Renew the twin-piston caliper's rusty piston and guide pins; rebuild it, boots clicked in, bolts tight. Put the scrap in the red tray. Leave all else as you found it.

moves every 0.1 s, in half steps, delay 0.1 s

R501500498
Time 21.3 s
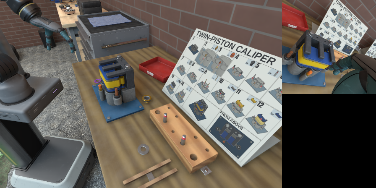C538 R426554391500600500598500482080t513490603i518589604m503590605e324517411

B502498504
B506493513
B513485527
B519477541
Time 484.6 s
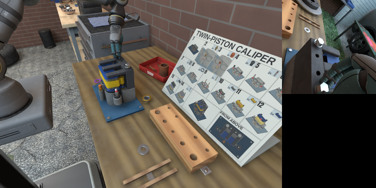C538 R474570409500600500465500406010t512527604i521549606m506550606e415510395

Rt506516495m498489495
hold
hold
Rt504515495m500491495
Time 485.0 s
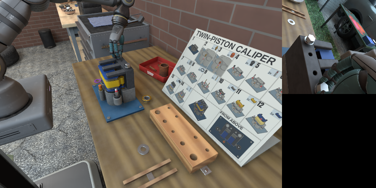C538 R474570409500600500455500411010t514526604i521549606m504549606e417511395

Rt501507498i499495498m500497498
Rt499500500i500499500m501501500
Rt499499500i500501500m500502500
Rt499498500i500501500m500502500
Rt499497500i499501500m500503500
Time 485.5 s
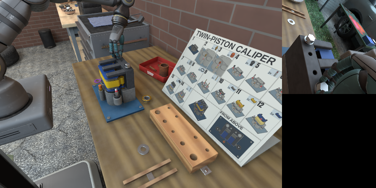C538 R474570410500600500455500411014t514525604i521552606m505551606e417512395

Rt499496500i499503500m500504500
Rt499493500i500510499m500509500
Rt499495500i499511498
Ri499507499
Ri499501500
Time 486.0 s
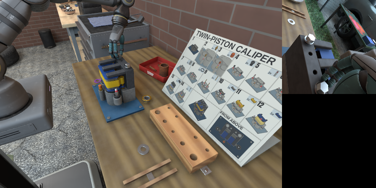C538 R474570410500600500455500410028t513519604i520561605m505559606e417512395

hold
Rm501500499
R501498498500468500500
R503498499500424500500
R501498498500382500500
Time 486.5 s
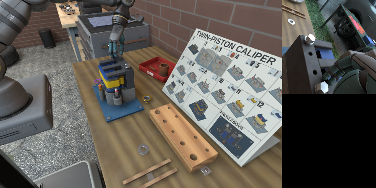C538 R474570410500600500461500408029t513518604i520560605m506560605e415510395

R500498500500358500500
R501498498500346500500
R500498500500342500500
R500500500498342499500
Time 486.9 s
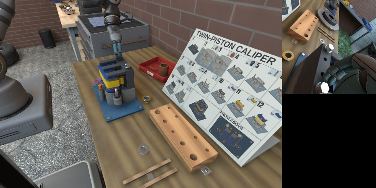C538 R475570409500600500530500405029t513518604i520560605m506560605e402497389

R497500501498342499500
R497500501500342500500
R497500501500342500500
R497500501500358500500
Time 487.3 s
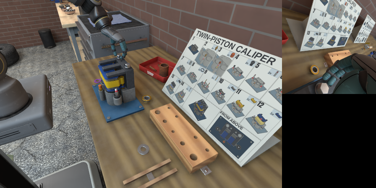C538 R475570409500600500590500457029t513518604i520560605m506560605e395487372

R498500499501378498500
R500500500501398498500
R503500499503410499500
R503498499500418500500
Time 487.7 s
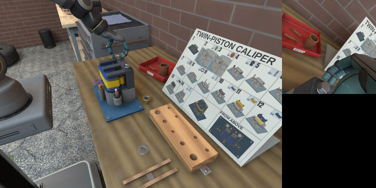C538 R474570410499600500598501520029t513518604i520560605m506560605e394484362

R505496498501422498500
R504496497499424497500
R503498499501424498500
R502498501501412498500e535506494
